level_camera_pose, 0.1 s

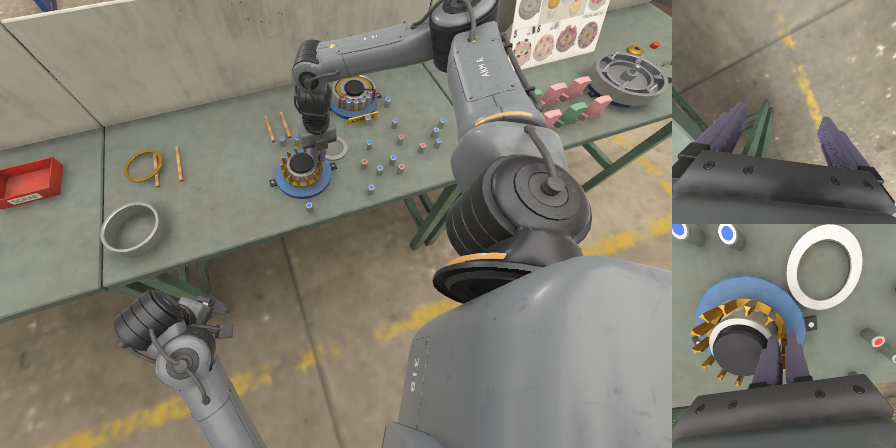R -51 673 550, -1 100 0, 95 1 33, 11. L -279 656 58, 0 100 0, -29 0 -96, 94. Base. Head -73 64. Camera 741, 0 90 44, 100 0 0
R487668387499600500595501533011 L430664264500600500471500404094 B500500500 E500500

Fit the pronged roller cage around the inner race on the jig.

R487668388498600500595502532026 L430664265
